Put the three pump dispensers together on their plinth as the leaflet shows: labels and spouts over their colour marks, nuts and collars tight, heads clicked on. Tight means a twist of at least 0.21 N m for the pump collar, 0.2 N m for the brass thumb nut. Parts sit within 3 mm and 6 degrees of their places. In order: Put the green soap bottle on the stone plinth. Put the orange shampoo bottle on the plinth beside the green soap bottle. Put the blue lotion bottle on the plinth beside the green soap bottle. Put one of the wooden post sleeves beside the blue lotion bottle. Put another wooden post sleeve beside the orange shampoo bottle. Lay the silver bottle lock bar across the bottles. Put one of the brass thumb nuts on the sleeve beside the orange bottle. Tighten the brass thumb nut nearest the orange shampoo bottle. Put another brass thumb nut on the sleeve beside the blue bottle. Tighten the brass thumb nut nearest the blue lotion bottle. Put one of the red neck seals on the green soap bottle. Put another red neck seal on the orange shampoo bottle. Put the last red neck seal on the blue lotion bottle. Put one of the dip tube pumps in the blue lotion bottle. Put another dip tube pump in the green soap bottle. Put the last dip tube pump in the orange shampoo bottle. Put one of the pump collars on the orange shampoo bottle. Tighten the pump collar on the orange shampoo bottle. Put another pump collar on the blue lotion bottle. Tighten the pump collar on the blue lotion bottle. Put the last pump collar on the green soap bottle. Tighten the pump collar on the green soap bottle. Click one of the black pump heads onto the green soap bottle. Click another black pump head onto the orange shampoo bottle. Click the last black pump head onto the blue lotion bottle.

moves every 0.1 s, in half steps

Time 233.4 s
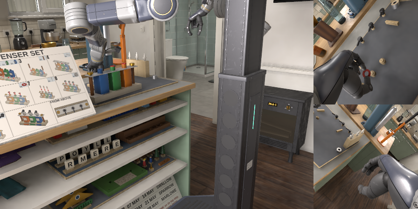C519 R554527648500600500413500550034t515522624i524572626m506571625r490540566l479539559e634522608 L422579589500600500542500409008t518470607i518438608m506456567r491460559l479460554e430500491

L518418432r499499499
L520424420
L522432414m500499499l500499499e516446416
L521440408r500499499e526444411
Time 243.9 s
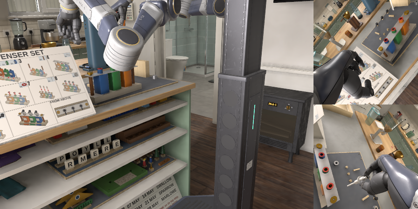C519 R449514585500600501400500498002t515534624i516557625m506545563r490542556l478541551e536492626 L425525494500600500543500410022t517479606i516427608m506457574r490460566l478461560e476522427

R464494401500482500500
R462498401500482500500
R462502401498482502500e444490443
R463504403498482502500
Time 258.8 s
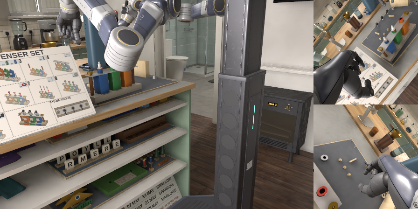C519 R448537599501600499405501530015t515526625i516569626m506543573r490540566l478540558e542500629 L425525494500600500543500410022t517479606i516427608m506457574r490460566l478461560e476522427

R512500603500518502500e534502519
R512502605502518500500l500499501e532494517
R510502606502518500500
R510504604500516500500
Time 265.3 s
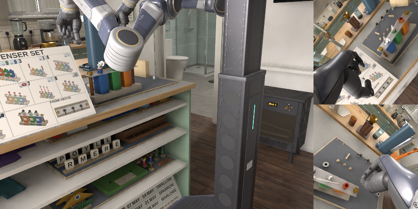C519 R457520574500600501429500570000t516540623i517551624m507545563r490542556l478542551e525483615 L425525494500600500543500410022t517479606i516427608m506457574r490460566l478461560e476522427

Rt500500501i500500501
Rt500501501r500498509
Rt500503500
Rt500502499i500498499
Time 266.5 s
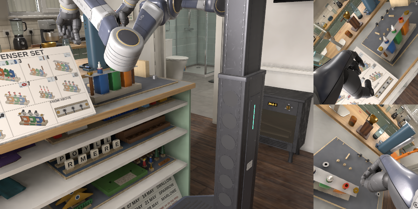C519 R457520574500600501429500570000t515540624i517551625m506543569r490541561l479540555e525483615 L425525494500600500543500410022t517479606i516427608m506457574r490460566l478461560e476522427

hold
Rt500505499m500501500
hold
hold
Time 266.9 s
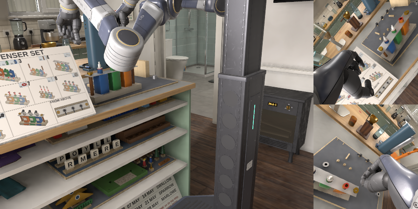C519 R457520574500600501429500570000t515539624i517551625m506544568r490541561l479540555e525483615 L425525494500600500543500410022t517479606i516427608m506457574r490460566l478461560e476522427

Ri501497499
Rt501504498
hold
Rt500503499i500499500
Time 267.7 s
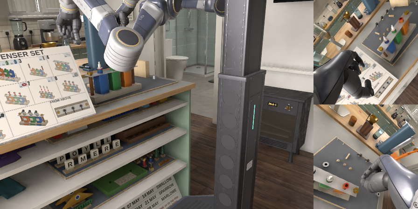C519 R457520574500600501429500570000t515540624i517551625m506544569r490541562l479540556e525483615 L425525494500600500543500410022t517479606i516427608m506457574r490460566l478461560e476522427

Rr500500499
Rt500501500i500499500m500499500
Rt500493500i499508501m500499503r500500502l500500502
Rt500485500i498519501m500500505r500500502
Rt500485500i498517500m500500505
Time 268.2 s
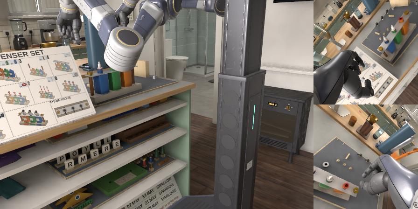C519 R457520574500600501429500570007t515531624i516563627m507543572r490541563l478540557e525483615 L425525494500600500543500410022t517479606i516427608m506457574r490460566l478461560e476522427

R504506500500496500500r500500502l500500502
R504516500500492500500t500496500
R504532502500484500500r500500502
R504548502500474500500
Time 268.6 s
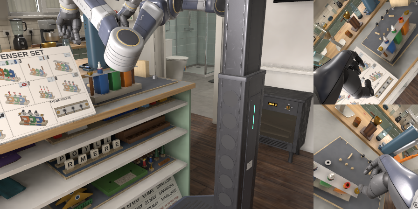C519 R457525574500600501423500563017t515524624i515570626m507543574r490541565l478540558e526485617 L425525494500600500543500410022t517479606i516427608m506457574r490460566l478461560e476522427

R504560502500470502500r500499501l501499501e527534530
R504566500498468502500r500499501e527532526
R504566500498468500500
R504564502500470500500
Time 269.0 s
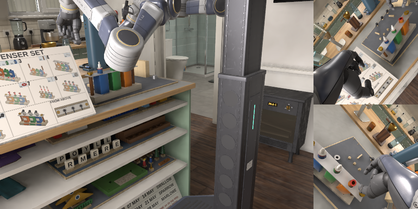C519 R457539574500600500410500543017t515524624i515570626m507543574r490540566l479539559e532493622 L425525494500600500543500410022t517479606i516427608m506457574r490460566l478461560e476522427

R502550502500478502500
R502536500498486502500
R504518500t500501501
R504506500500498500500
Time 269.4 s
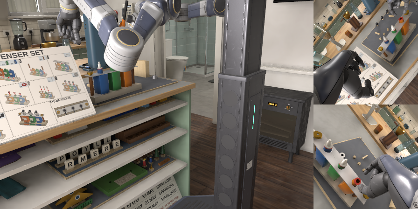C519 R457546574499600500406499535017t515525624i515570626m507543574r490540566l479539559e535499624 L425525494500600500543500410022t517479606i516427608m506457574r490460566l478461560e476522427

Rt500501500
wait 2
R504504502
R504512502
R504516502
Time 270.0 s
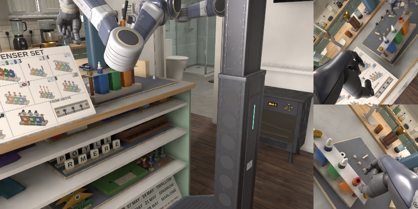C519 R457548574500600500406500535016t515525624i515570626m507543574r490540566l479539559e535500625 L425525494500600500543500410022t517479606i516427608m506457574r490460566l478461560e476522427

R504516500
R504516500
R502514500
R502510502e500498500
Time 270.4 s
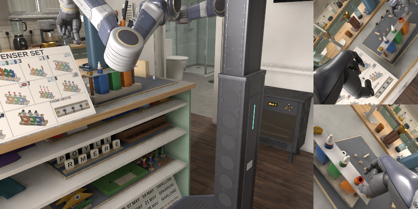C519 R457551574500600500406500535016t515525624i515570626m507543574r490540566l479539559e536502624 L425525494500600500543500410022t517479606i516427608m506457574r490460566l478461560e476522427

hold
R504498500
Rt500501500i500497499
Rt500504500i500494499
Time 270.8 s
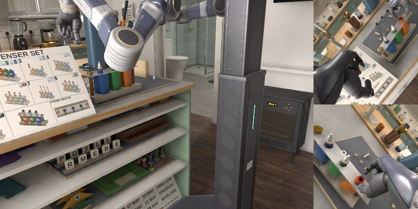C519 R457552574500600500406500535016t515525624i515569626m507543574r490540566l479539559e536501625 L425525494500600500543500410022t517479606i516427608m506457574r490460566l478461560e476522427

Ri500495500
Rt500504500
Rt500504500i500497500
Ri500495500
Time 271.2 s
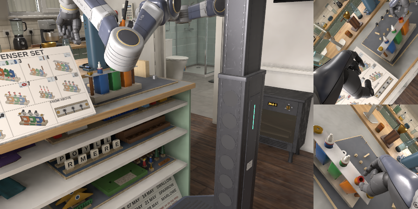C519 R457552574500600500406500535009t515530624i515564626m507543574r490540566l479539559e536501625 L425525494500600500543500410022t517479606i516427608m506457574r490460566l478461560e476522427

Rt500503500
Rt500504500i501496500
Ri501495500
Rt500504500i501495500
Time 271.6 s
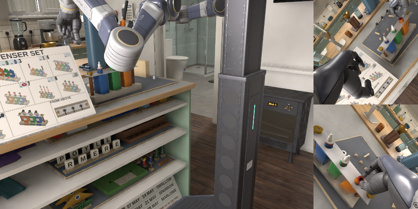C519 R457552574500600500406500535002t515534624i516559626m507543574r490540566l479539559e536501625 L425525494500600500543500410022t517479606i516427608m506457574r490460566l478461560e476522427

Rt500504500i500495500
Rt500504500i500495500
Rt500504500
Rt500504500i501496499
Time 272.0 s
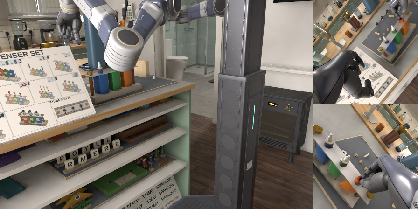C519 R457552574500600500406500535000t515539624i516553626m507543574r490540566l479539559e536501625 L425525494500600500543500410022t517479606i516427608m506457574r490460566l478461560e476522427

Rt500504500
Rt500502499i501495498
Rt500504498i501494498m500500498r500500498l500500499
Rm500500497r500500497l500500497
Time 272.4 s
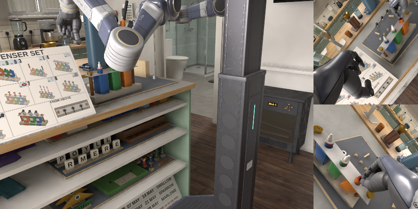C519 R457552574500600500406500535000t515540624i517551625m507543573r490540565l479539559e536501625 L425525494500600500543500410022t517479606i516427608m506457574r490460566l478461560e476522427

R502488500m500500497
R502472500t500504499m500500497r500500497
R504446500m500500497r500501498l500501498
R504418500e494458499
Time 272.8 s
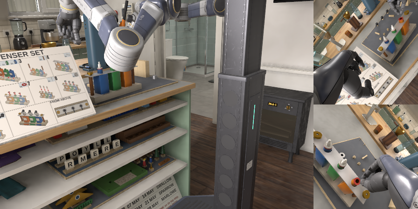C519 R457543574499600500406500535000t515540624i517551625m507543570r490541562l479540556e535498625 L425525494500600500543500410022t517479606i516427608m506457574r490460566l478461560e476522427

R504402500m500500498r500501499e494448499
R502396500t500504499e493446495
R502402500500504500500e491448491
R504414500500508500500e489454487
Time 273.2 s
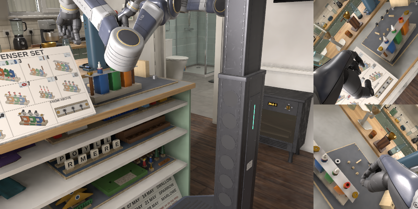C519 R457522574499600500407499537000t515540624i517551625m507543568r490541561l478540555e534487624 L425525494500600500543500410022t517479606i516427608m506457574r490460566l478461560e476522427

R504450500500508498500e491470489
R504494500502510498500t500503499
R504512500502508500500i500496499
hold
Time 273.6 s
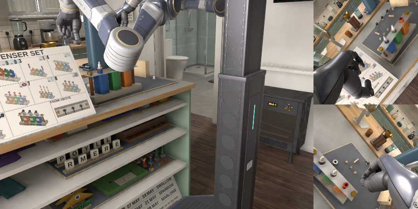C519 R457520574500600501409500542000t515539624i517551626m507543568r490541561l478540555e532483622 L425525494500600500543500410022t517479606i516427608m506457574r490460566l478461560e476522427

Ri501496499
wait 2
Rt500501499i500500499m500500501
Rt500493500i499509501m500500503r500500502l500500502
Rt500487500i498517501m500500505r500498503l501498503
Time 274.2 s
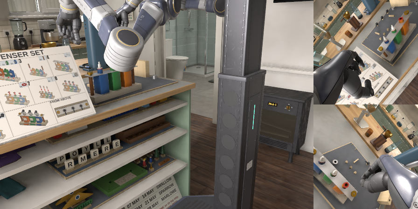C519 R457520574500600501409500542000t515537624i517550625m507543569r490541561l478540555e532483622 L425525494500600500543500410022t517479606i516427608m506457574r490460566l478461560e476522427

Rt500487500i498519501m500500505r500498503
R502508500500496500500i498514499r500499503l500499503
R502522500500492500500t500496500i499506499
R504546502500486500500
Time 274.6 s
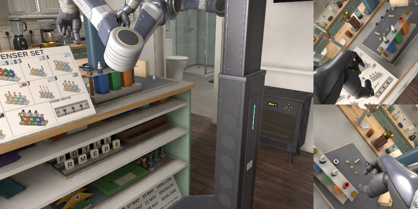C519 R457522574500600501408500539016t515525624i515569626m507543574r491539565l479539559e533485622 L425525494500600500543500410022t517479606i516427608m506457574r490460566l478461560e476522427

R502570502498478502500
R502586502498474502500e524552518
R504588500500474500500e521548514
R504572500500482500500e519540512
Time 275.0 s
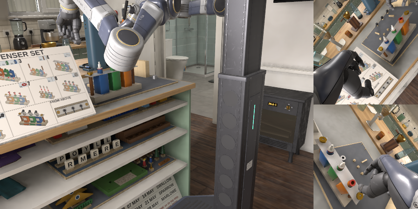C519 R457539574500600501403500522017t515524624i515569626m507543574r491540566l478539560e537496626 L425525494500600500543500410022t517479606i516427608m506457574r490460566l478461560e476522427

R502548500498490502500t500501500
R502524500
hold
R504500500500500500500
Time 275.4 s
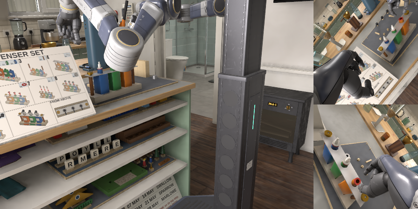C519 R457546574500600500402500518016t515525624i515569626m507543574r491540566l478539560e539500627 L425525494500600500543500410022t517479606i516427608m506457574r490460566l478461560e476522427

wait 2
R504504500
R504512500
R504518500500500498500
R504518502
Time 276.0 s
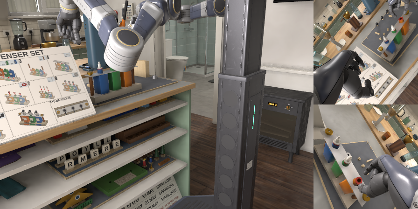C519 R457549574500600500402500518016t515525624i515569626m507543574r491540566l478539560e539501627 L425525494500600500543500410022t517479606i516427608m506457574r490460566l478461560e476522427

R502514500
R502514500
R504510500
hold
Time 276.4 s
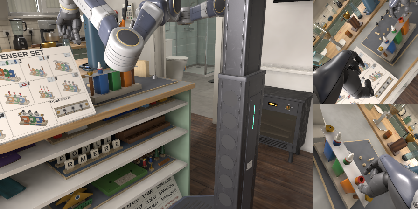C519 R457552574501600500402501518016t515525624i515569626m507543574r491540566l478539560e539503626 L425525494500600500543500410022t517479606i516427608m506457574r490460566l478461560e476522427

hold
Rt500502500i500497500
Rt500505500i500494500
hold
Rt500505500i500494500
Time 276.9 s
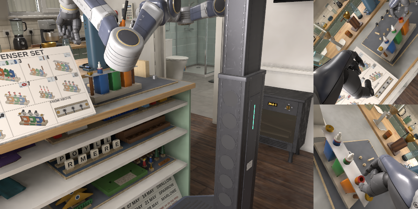C519 R457552574501600500402501518010t515529624i515564626m507543574r491540566l478539560e539503627 L425525494500600500543500410022t517479606i516427608m506457574r490460566l478461560e476522427

Rt500504500i501494500
Rt500504500i501494500
Rt500504500i501494500
Rt500504500i501494500
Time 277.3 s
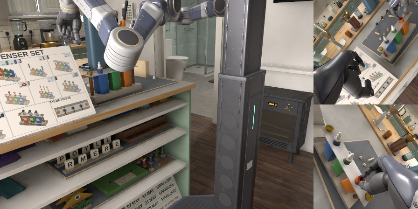C519 R457552574501600500402501518002t515534624i516557626m507543574r491540566l478539560e539503627 L425525494500600500543500410022t517479606i516427608m506457574r490460566l478461560e476522427

Rt500504500i501494499
Rt500504500i501495499
Rt500505500i500497499
Rt500505500
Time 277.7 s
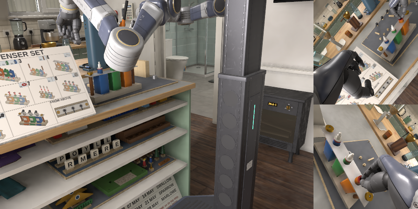C519 R457552574501600500402501518000t515538625i517552626m507543574r491540566l478539560e539503627 L425525494500600500543500410022t517479606i516427608m506457574r490460566l478461560e476522427

Rt500505500
Rt500505498i501495498r500501500l501500499
Ri501494498m500500497r500501498l501501498
Rt500504498r500500497l501500497
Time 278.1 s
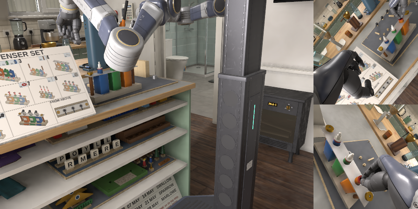C519 R457552574501600500402501518000t515540624i517551625m507543573r491540565l479539558e539503627 L425525494500600500543500410022t517479606i516427608m506457574r490460566l478461560e476522427

R502488500m500500497
R502472500m500500497r499500497l500500498
R504446500e496464502
R504420500m500500498l500501499
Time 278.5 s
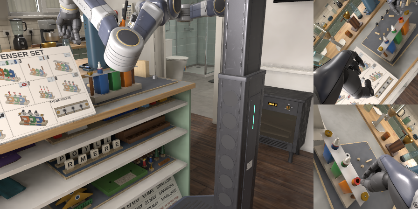C519 R457543574500600500402500518000t515540624i517551625m507544569r490540562l479539556e538499627 L425525494500600500543500410022t517479606i516427608m506457574r490460566l478461560e476522427

R504402500r500501499l500501499
R504396500
R502402500502502500500e489446491
R502414500502508500500e489446489
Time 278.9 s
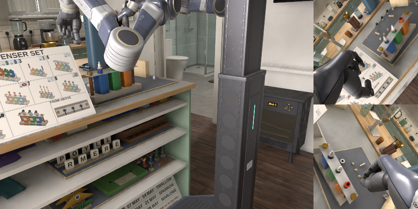C519 R457522574500600501402500519000t515540624i517551625m507543569r490541561l479540555e537488626 L425525494500600500543500410022t517479606i516427608m506457574r490460566l478461560e476522427

R504450498500510498500t501504499i501496499
R504494500500510498500
R502512500
R504508502500504500500
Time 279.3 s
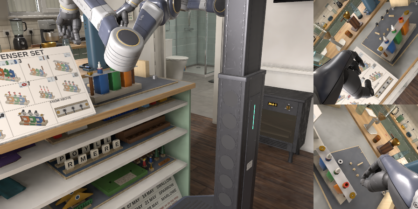C519 R457520574501600500403501525000t515540624i517551626m507543569r490541561l479540555e535485624 L425525494500600500543500410022t517479606i516427608m506457574r490460566l478461560e476522427

Rt500504498
R504500500
hold
Rt500501499i500500499
Rt500493500i499509501m500500503r500500502l500500502
